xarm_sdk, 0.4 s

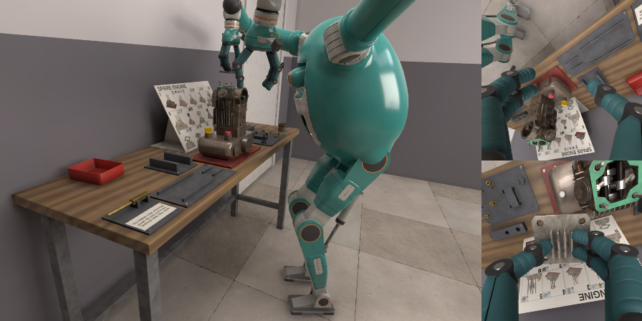R 418 -146 1028, 0 0 -100, 61 80 -1, 22, tips 0 -20 145, 12 20 146, -12 20 146. L 326 326 1003, 11 -23 -97, 91 42 0, 63, tips 0 41 145, 12 -39 147, -12 -39 147. Base. Camera 347 1138 1063, 1 -94 -33, -100 -2 4
right.set_servo_cartesian([417.9, -146.4, 1028.0, -179.7, 0.0, 142.7])
right.set_gripper_position(149)
right.move_thumb(0.0, -19.6, 145.0)
right.move_index(11.5, 19.6, 146.4)
right.move_middle(-11.5, 19.5, 145.9)
left.set_servo_cartesian([326.1, 325.8, 1002.8, 179.8, 15.1, 114.8])
left.set_gripper_position(423)
left.move_thumb(0.0, 40.6, 145.5)
left.move_index(11.5, -39.4, 146.7)
left.move_middle(-11.5, -39.1, 146.6)
base.move(0.0, 0.0, 0.0)

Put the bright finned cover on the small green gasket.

right.set_servo_cartesian([417.4, -47.1, 1014.9, -180.1, 0.2, 156.4])
right.set_gripper_position(49)
right.move_thumb(0.0, -7.5, 140.5)
right.move_index(11.5, 9.7, 143.5)
right.move_middle(-11.5, 11.5, 143.1)
left.set_servo_cartesian([326.1, 325.7, 1002.4, 179.9, 15.1, 114.8])
left.set_gripper_position(426)
left.move_thumb(0.0, 40.7, 145.5)
left.move_index(11.5, -40.0, 146.7)
left.move_middle(-11.5, -39.3, 146.6)
base.move(-0.1, 0.1, 0.0)
